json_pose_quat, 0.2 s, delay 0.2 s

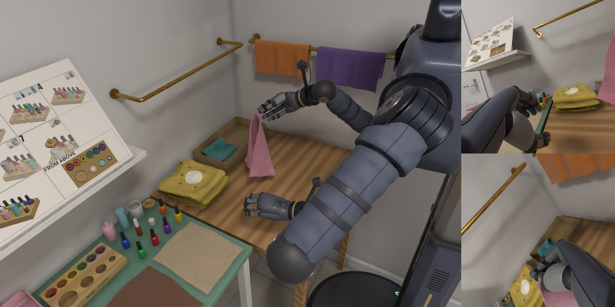R 510 -90 330, 74 57 -36, 49 -82 -30, 0, tips 12 47 123, 21 45 124, 4 53 128, -12 47 122, -28 49 109. L 424 152 121, 66 -25 -71, -75 -34 -57, 40, tips 15 -19 125, 21 -74 126, 4 -74 126, -13 -75 122, -28 -77 109. Base. Camera 95 819 858, 43 -70 -58, -88 -47 -8
{"right": {"position": [0.510, -0.090, 0.330], "rotation": [0.269, -0.813, -0.137, -0.498], "gripper": 0.000, "thumb": [0.012, 0.047, 0.123], "index": [0.021, 0.045, 0.124], "middle": [0.004, 0.053, 0.128], "ring": [-0.012, 0.047, 0.122], "little": [-0.028, 0.049, 0.109]}, "left": {"position": [0.424, 0.152, 0.121], "rotation": [0.109, -0.733, 0.563, -0.366], "gripper": 0.040, "thumb": [0.015, -0.019, 0.125], "index": [0.021, -0.074, 0.126], "middle": [0.004, -0.074, 0.126], "ring": [-0.013, -0.075, 0.122], "little": [-0.028, -0.077, 0.109]}, "base": [0.000, 0.000, 0.000]}

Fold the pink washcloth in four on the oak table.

{"right": {"position": [0.510, -0.090, 0.331], "thumb": [0.021, 0.084, 0.099], "index": [0.018, 0.025, 0.112], "middle": [0.006, 0.035, 0.119], "ring": [-0.012, 0.048, 0.122]}, "left": {"thumb": [0.015, -0.019, 0.124], "little": [-0.027, -0.077, 0.109]}}
